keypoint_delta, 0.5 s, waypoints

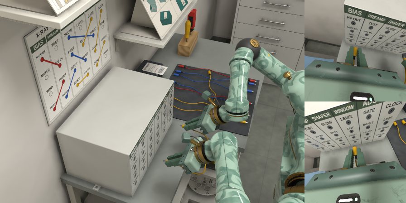R 135 874 893, -71 65 28, 38 0 93, 12. L 60 855 708, -71 64 28, 37 1 93, 12. Base. Camera 1891, 0 65 76, 100 0 0

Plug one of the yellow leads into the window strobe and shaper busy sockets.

R464600502505500513497500492 L498512499497501490505501511 B500500500
